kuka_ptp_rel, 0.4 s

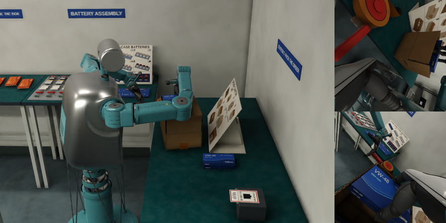R joints 102 16 -74 87 92 -71 -5, 513 48 201, -1 -3 -100, 24 97 -3, 85, tips 15 -3 124, 21 100 126, 4 94 126. L joints 42 93 -58 107 161 -68 40, 348 287 142, -30 -93 20, -37 31 88, 96, tips 15 12 123, 21 -106 124, 4 -107 125. Torso joints 221. Base. Camera -197 -1700 1066, 31 84 -45, 94 -35 -1

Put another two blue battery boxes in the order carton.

R: PTP_REL {A1 -7.13, A2 1.37, A3 -5.14, A4 1.93, A5 -5.83, A6 7.35, A7 -0.82}
R: GRIP(70.1)
L: PTP_REL {A1 0.02, A2 -0.05, A3 0.04, A4 -0.03, A5 -0.04, A6 -0.02, A7 0.08}
